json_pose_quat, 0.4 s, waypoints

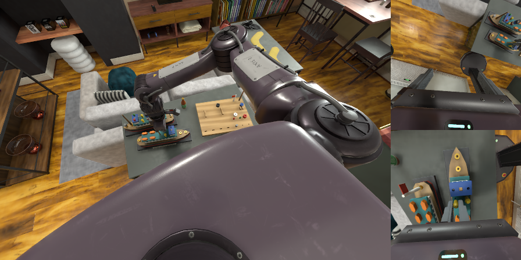R 453 -47 126, 0 1 -100, -93 36 0, 12. L 348 384 499, 0 0 -100, 0 -100 0, 110. Base. Head -31 65. Camera 108 -30 745, 36 -22 -90, -52 -85 0
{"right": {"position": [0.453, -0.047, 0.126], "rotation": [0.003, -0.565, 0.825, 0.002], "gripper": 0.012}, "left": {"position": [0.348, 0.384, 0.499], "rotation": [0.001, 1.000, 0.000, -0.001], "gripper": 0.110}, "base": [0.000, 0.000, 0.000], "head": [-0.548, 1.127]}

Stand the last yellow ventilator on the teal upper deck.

{"right": {"position": [0.452, -0.049, 0.125], "gripper": 0.000}, "left": {"position": [0.348, 0.385, 0.499], "rotation": [0.000, 1.000, 0.000, 0.000]}}
